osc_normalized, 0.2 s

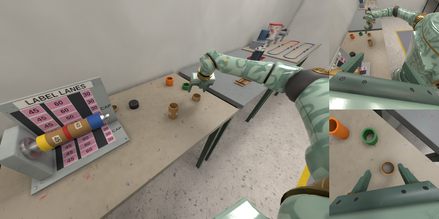R 624 -423 74, 37 -14 -92, -36 -93 -1, 76. L 330 170 366, 11 -85 -52, -98 0 -21, 110. Base. Camera 180 -33 449, 67 -29 -68, -40 -92 0

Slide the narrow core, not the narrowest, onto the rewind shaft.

[-0.002, 0.001, -0.010, 0.000, 0.000, 0.000, -0.38, 0.000, 0.000, 0.000, 0.000, 0.000, 0.000, -1.00, 0.000, 0.000, 0.000]
